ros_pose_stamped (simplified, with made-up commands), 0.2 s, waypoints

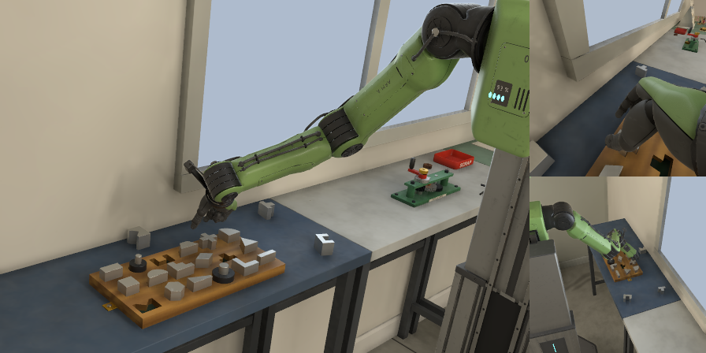R 292 -606 81, 19 -45 -87, -93 -36 -2, 20, tips 15 22 125, 15 71 125, 6 43 74, -10 40 66. Camera 1140 567 786, -61 -70 -37, -78 62 12
pose: {position: {x: 0.2920, y: -0.6064, z: 0.0813}, orientation: {x: 0.798, y: -0.548, z: 0.214, w: 0.134}}
gripper: {position: 0.0205}
thumb: {thumb_x: 0.0154, thumb_y: 0.0218, thumb_z: 0.1247}
index: {index_x: 0.0152, index_y: 0.0713, index_z: 0.1255}
middle: {middle_x: 0.0058, middle_y: 0.0432, middle_z: 0.0743}
ring: {ring_x: -0.0100, ring_y: 0.0399, ring_z: 0.0659}

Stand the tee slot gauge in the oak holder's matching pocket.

pose: {position: {x: 0.2598, y: -0.6213, z: 0.0812}, orientation: {x: 0.783, y: -0.568, z: 0.210, w: 0.140}}
gripper: {position: 0.0207}
thumb: {thumb_x: 0.0153, thumb_y: 0.0217, thumb_z: 0.1247}
index: {index_x: 0.0155, index_y: 0.0716, index_z: 0.1254}
middle: {middle_x: 0.0057, middle_y: 0.0433, middle_z: 0.0745}
ring: {ring_x: -0.0100, ring_y: 0.0399, ring_z: 0.0656}
